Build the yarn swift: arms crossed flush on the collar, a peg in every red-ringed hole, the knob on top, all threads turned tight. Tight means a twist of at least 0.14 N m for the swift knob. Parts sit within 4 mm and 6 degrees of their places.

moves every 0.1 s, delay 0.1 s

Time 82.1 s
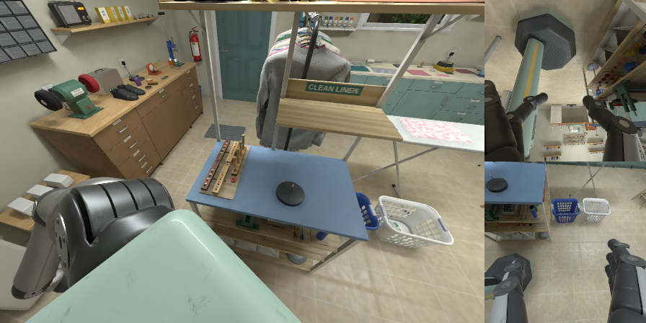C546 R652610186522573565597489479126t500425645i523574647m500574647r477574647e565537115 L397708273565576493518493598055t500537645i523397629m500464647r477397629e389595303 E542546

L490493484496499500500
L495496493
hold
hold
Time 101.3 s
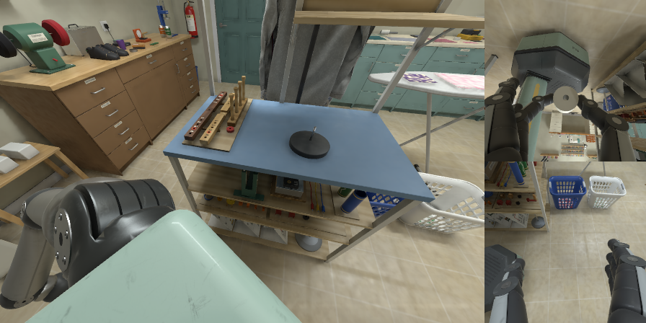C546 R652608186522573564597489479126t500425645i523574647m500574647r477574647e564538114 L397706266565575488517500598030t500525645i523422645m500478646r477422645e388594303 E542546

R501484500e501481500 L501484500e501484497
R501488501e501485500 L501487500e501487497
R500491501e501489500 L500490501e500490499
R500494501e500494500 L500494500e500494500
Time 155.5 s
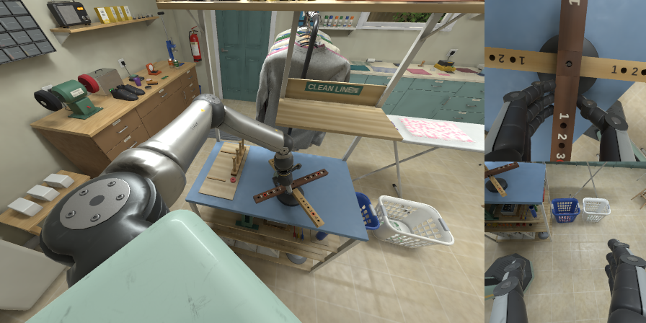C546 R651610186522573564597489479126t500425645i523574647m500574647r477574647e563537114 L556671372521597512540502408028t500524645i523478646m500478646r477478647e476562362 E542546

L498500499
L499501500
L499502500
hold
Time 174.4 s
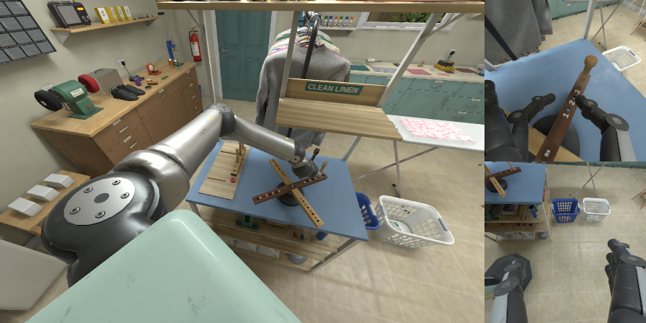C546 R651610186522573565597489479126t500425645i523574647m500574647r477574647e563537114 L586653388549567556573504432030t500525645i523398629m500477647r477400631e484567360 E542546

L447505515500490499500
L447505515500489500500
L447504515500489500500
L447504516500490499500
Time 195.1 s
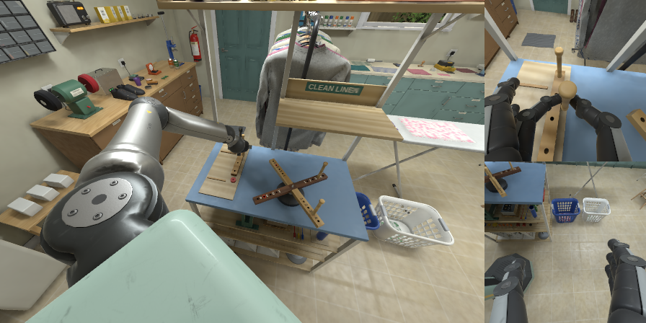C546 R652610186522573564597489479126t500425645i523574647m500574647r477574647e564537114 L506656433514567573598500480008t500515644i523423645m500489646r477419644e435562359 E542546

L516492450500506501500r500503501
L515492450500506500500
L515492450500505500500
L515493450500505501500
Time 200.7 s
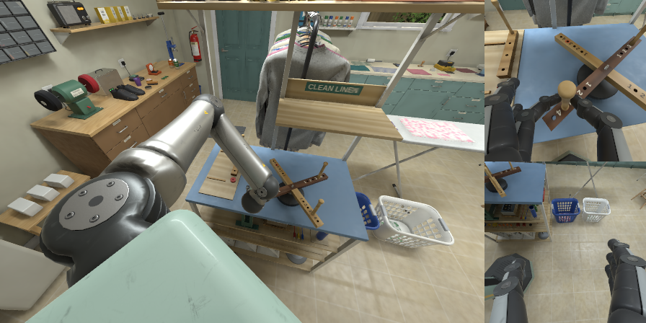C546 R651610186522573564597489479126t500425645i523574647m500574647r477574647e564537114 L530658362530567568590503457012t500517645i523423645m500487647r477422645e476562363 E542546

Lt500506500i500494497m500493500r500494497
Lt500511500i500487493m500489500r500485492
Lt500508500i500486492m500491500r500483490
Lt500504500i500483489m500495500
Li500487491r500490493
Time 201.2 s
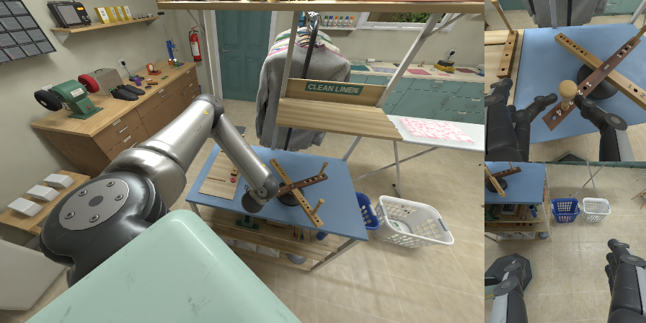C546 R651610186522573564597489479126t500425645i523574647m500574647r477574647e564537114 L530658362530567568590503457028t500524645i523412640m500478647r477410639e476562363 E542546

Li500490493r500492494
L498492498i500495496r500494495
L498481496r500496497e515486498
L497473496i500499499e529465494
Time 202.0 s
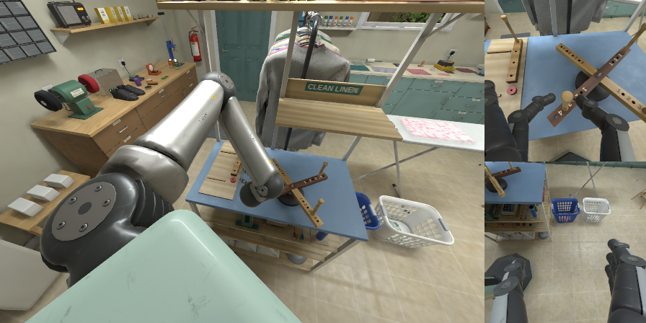C546 R651610186522573564597489479126t500425645i523574647m500574647r477574647e563537114 L528645362530566569590503457031t500525645i523398629m500477647r477397629e483546361 E542546

L484497546500496499500e419506508
L484501550500496499500e417518501
L484503551501496499500e427523495
L485505549501496499500e443523491
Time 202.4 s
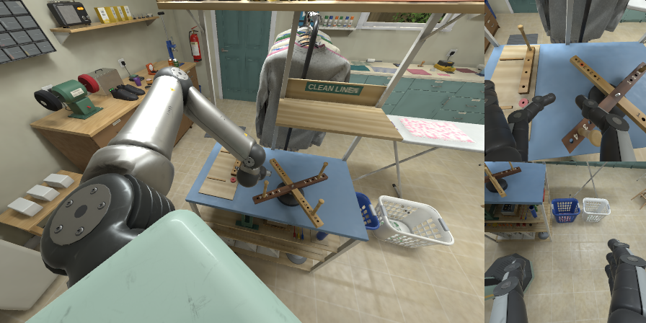C546 R651609186522573564597489479126t500425645i523574647m500574647r477574647e564537114 L522643381525566571593503464031t500525645i523398629m500477647r477397629e453546363 E542546

L486507548501496499500e457523489
L486508549501496499500e469521492
L484510550501495499500e481517494
L484512549501495498500
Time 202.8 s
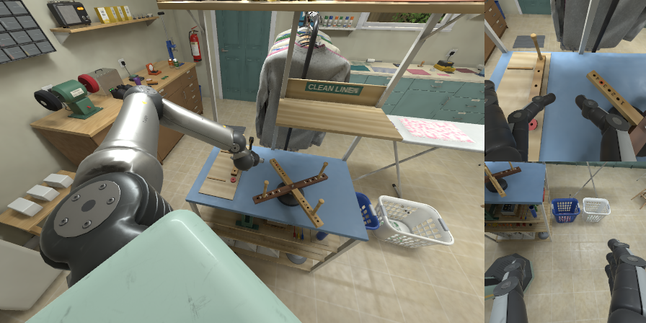C546 R652610186522573564597489479126t500425645i523574647m500574647r477574647e564537114 L516646403520565573596502471031t500525645i523398629m500477647r477397629e434556360 E542546

L484514549501496498500
L485515548501496499500
L485516547501496499500
L485518546501496499500
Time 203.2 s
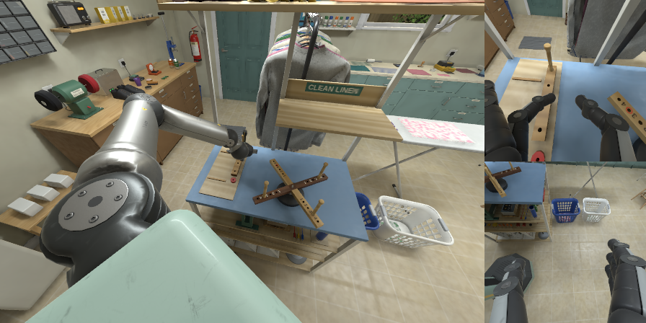C546 R652610186522573564597489479126t500425645i523574647m500574647r477574647e564538114 L510652425516564575598501478031t500525645i523398629m500477647r477397629e433560359 E542546

L486520546501496500500
L489519542501496500500
L492516535501497499500
L496513528
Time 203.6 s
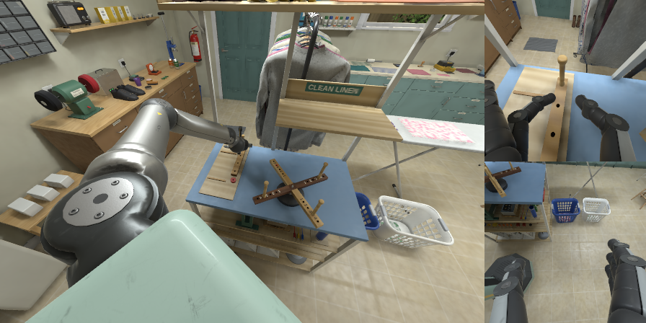C546 R652610186522573564597489479126t500425645i523574647m500574647r477574647e564537114 L504661445512563576599501484031t500525645i523398629m500477647r477397629e442565361 E542546

L499510521
L500505511
L500501504
hold
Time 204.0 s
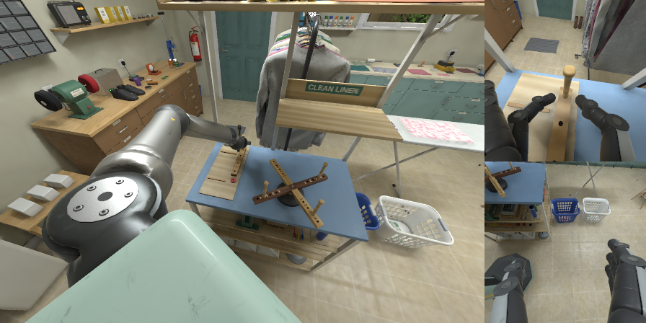C546 R651610186522573564597489479126t500425645i523574647m500574647r477574647e564537113 L503665455511563577599500486031t500525645i523398629m500477647r477397629e448569362 E542546

hold
hold
hold
L500500499
L501499499
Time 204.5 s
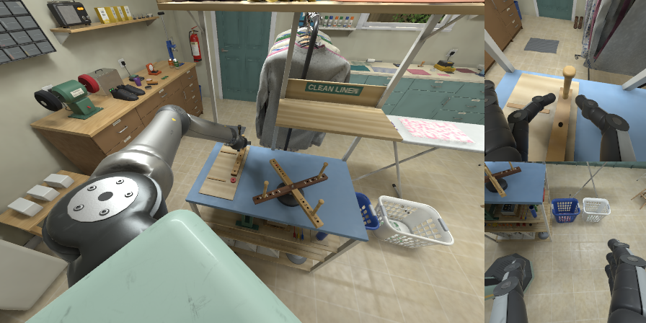C546 R651610186522573564597489479126t500425645i523574647m500574647r477574647e564537114 L503666455511563577599500486031t500525645i523398629m500477647r477397629e449570362 E542546

hold
hold
hold
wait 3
L500504506
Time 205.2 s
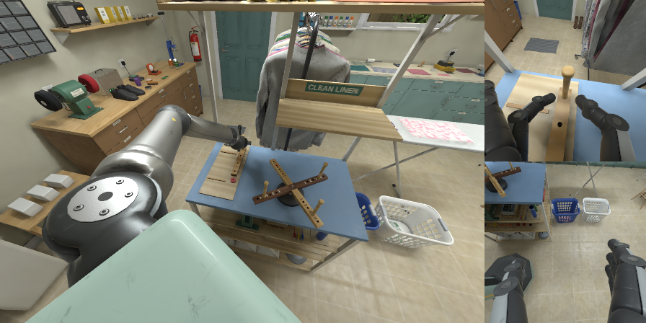C546 R651610186522573564597489479126t500425645i523574647m500574647r477574647e564537114 L504665455511563577599500486031t500525645i523398629m500477647r477397629e449570362 E542546

L501508512
L502508515
L502507515
L502505512
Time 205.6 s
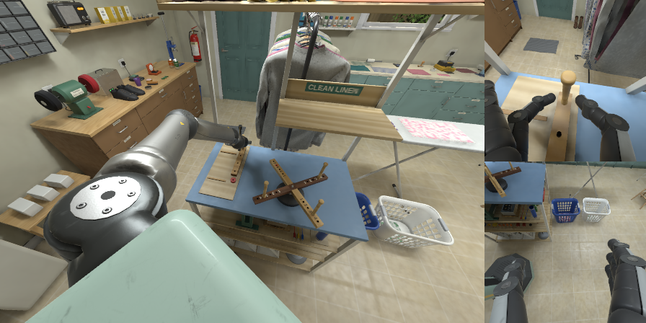C546 R652610186522573564597489479126t500425645i523574647m500574647r477574647e564537114 L504669461511563577599500486031t500525645i523398629m500477647r477397629e454573362 E542546

L501503508
L499500504501500500500
hold
hold
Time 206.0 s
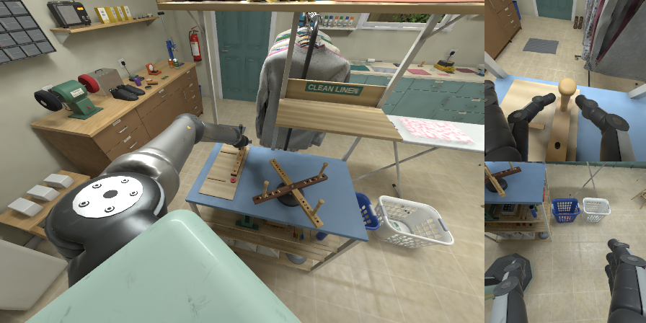C546 R651610186522573564597489479126t500425645i523574647m500574647r477574647e564537114 L505670464511563577599500486031t500525645i523398629m500477647r477397629e459577361 E542546

hold
Lt500499500m500502500
Lt500495500m500506500
hold
Lm500506500
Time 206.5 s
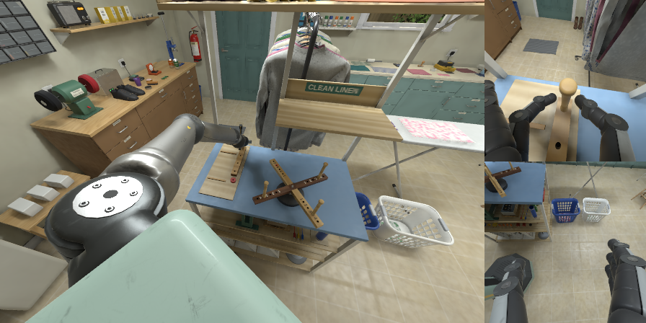C546 R651610186522573564597489479126t500425645i523574647m500574647r477574647e564537114 L505670464511563577599500486026t500523645i523398629m500480647r477397629e459577361 E542546

Lt500496500m500506500
Lt500496500m500506500
Lt500496500m500506499
Lt500496500m500506499
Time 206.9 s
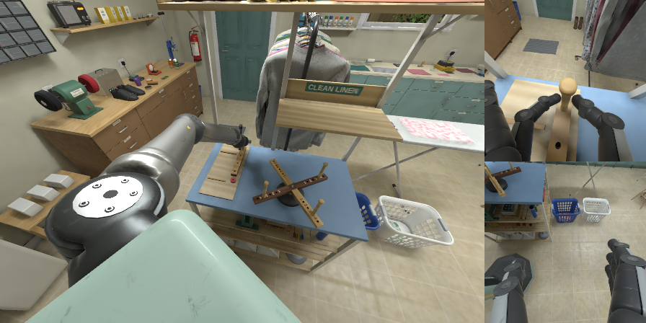C546 R651610186522573564597489479126t500425645i523574647m500574647r477574647e564537114 L505670464511563577599500486015t500519645i523398629m500486647r477397629e459577361 E542546

Lt500496500m500506500
Lt500498499m500505498
Lt500492497i500504504m500513494r500503502
Lt500486494i500506505m500521488r500506505
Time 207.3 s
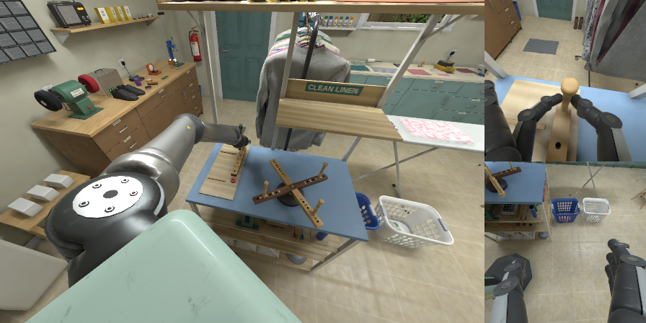C546 R651610186522573564597489479126t500425645i523574647m500574647r477574647e564537114 L505670464511563577599500486011t500517645i523398629m500489647r477398629e459577361 E542546

L500498500t500485493i500506505m500522488r500506505
L500493500t500484493i500506505m500522489r500506505
L499486499i500506505r500506505
L499481499i500507505r500507505
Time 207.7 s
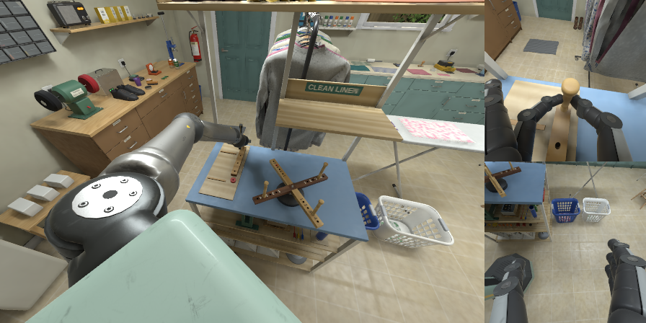C546 R651610186522573564597489479126t500425645i523574647m500574647r477574647e564537113 L505669464511563577599500486008t500516644i523404635m500491646r477404635e459576361 E542546

L499480499r500507505
L499481500
L499485499i500504503r500504503
L499491499i500505503
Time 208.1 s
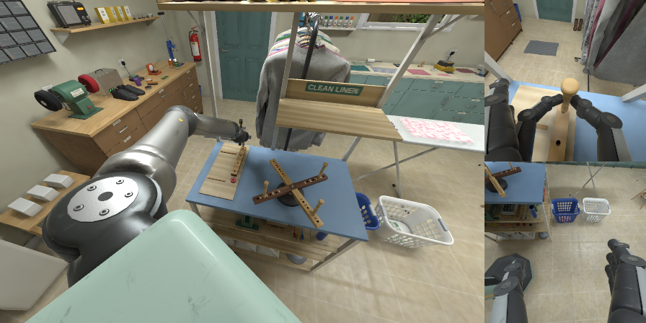C546 R651610186522573564597489479126t500425645i523574647m500574647r477574647e564537114 L505660464511563577599500486008t500516644i523411639m500491646r477411640e455570362 E542546

Lr500501500
L499498500i500501500r500499499
Li500501500
Li500502501
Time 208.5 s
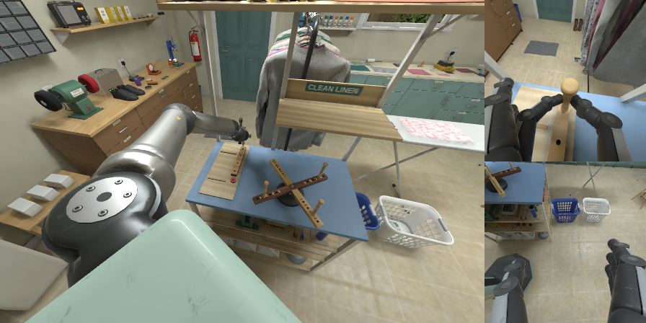C546 R651610186522573564597489479126t500425645i523574647m500574647r477574647e564537113 L505659464511563577599500486008t500516644i523415642m500491646r477415643e453569362 E542546

Li500504502
hold
L499499499
Li500503501
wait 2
L508497491500502500500i500502501
L518494482500504500500
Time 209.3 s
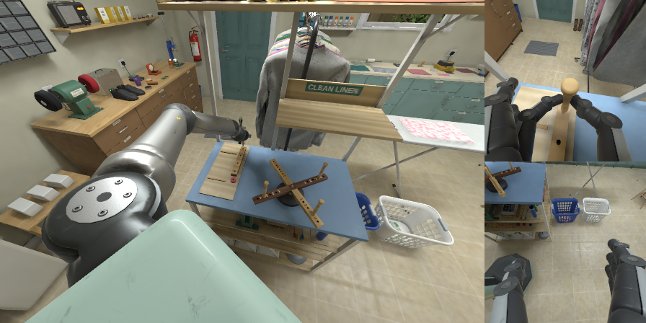C546 R651610186522573564597489479126t500425645i523574647m500574647r477574647e564537113 L505659464511563577599500485008t500516644i523421644m500490646r477416643e453569362 E542546

L527491474500506500500
L533490467500508500500
L537489464500508500500e502487502
L538489464500509500500e506488502
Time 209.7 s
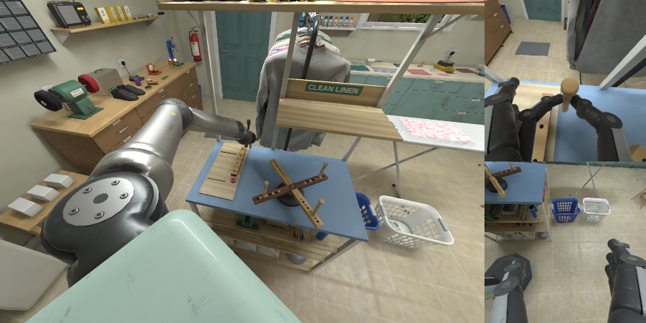C546 R651610186522573564597489479126t500425645i523574647m500574647r477574647e564537114 L518655451519563576597500475008t500516644i523422645m500490646r477416643e451565363 E542546

L539488465500509500500e505493501
L538489465500509500500e506494501
L538489464500509500500
L537490465500508500500
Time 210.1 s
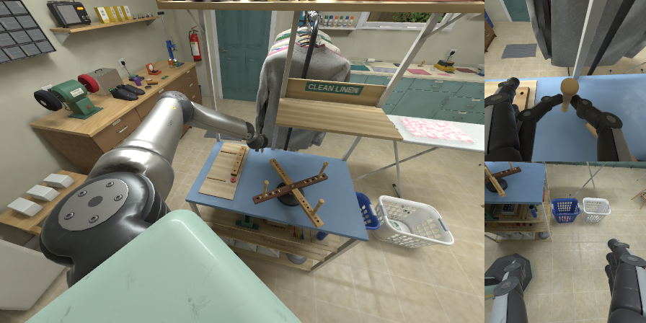C546 R651610186522573564597489479126t500425645i523574647m500574647r477574647e564537114 L536650436529562573593501462008t500516644i523422645m500490646r477416643e453560363 E542546

L533494467500507500500
L526500471500506500500
L517506478500504500500
L509510485
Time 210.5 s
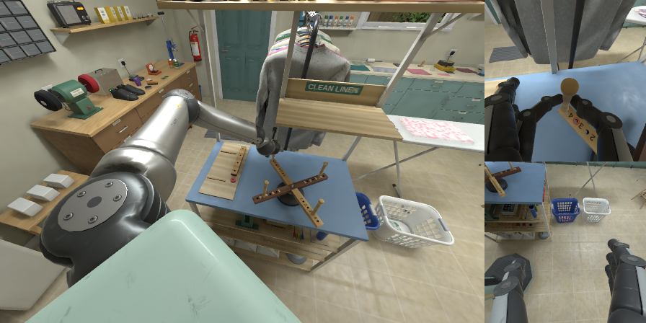C546 R651610186522573564597489479126t500425645i523574647m500574647r477574647e563537114 L549648422536562570589501453008t500516644i523422645m500490646r477416643e457559364 E542546

L504507491
hold
hold
L498500500
hold
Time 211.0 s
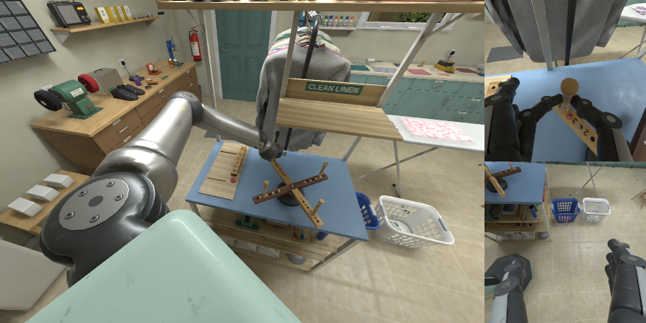C546 R651610186522573564597489479126t500425645i523574647m500574647r477574647e563537114 L551651419536562569588501453008t500516644i523422645m500490646r477416643e460561364 E542546

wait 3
L501500495
L503501490
L504502489
L503502491
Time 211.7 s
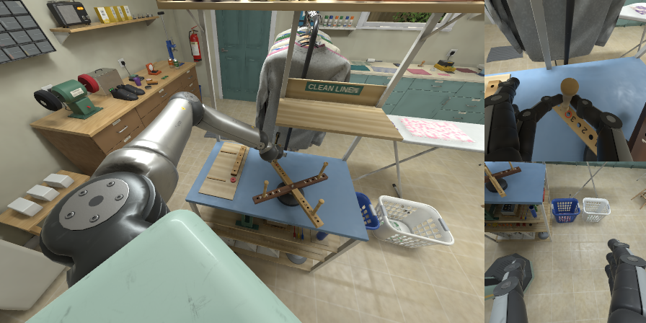C546 R651610186522573564597489479126t500425645i523574647m500574647r477574647e564537114 L552652417536562569588501453008t500516644i523422645m500490646r477416643e461561364 E542546

L502501494
L500501498
L499503500
L498505500
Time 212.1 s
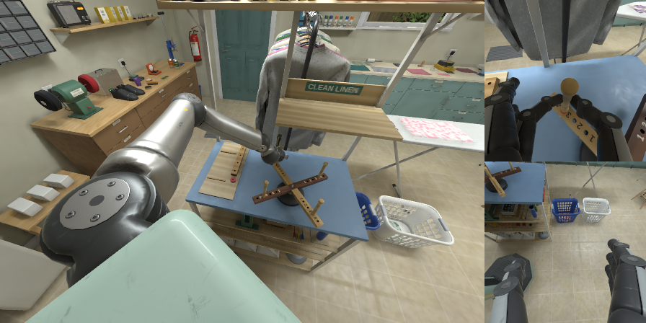C546 R651610186522573564597489479126t500425645i523574647m500574647r477574647e563537114 L553653415536562569588501453008t500516644i523422645m500490646r477416643e462562364 E542546

L498506500
L498507500
L499508500
L499508499
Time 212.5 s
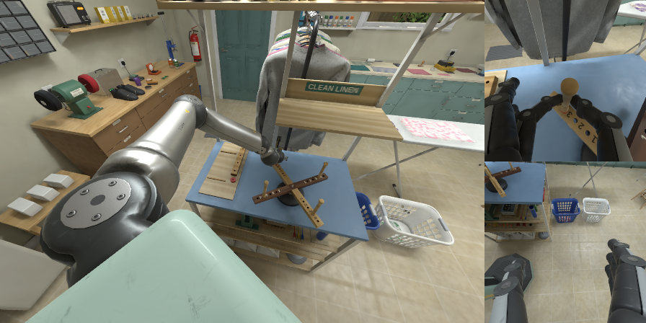C546 R651610186522573564597489479126t500425645i523574647m500574647r477574647e563537114 L553656415536562569588501453008t500516644i523422645m500490646r477416643e463563364 E542546

hold
hold
hold
hold
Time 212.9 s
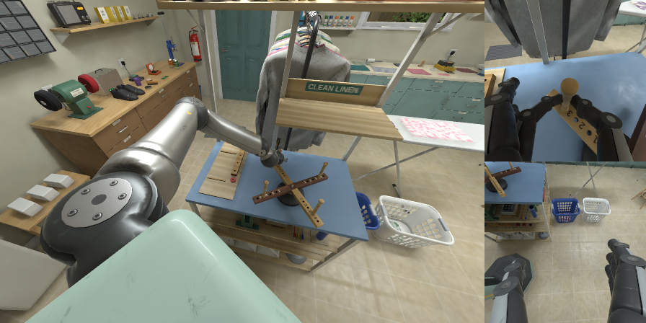C546 R651610186522573564597489479126t500425645i523574647m500574647r477574647e563537114 L553658414536562569588501453008t500516644i523422645m500490646r477416643e463564363 E542546

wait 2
Lt500488496m500511495
Lt500501502i500501500m500499502r500499499
Lt500532507i500502501m500473507r500504502
Lt500552503i500503501m500448503r500508503
Lt500549501i500503501m500445499r500506502
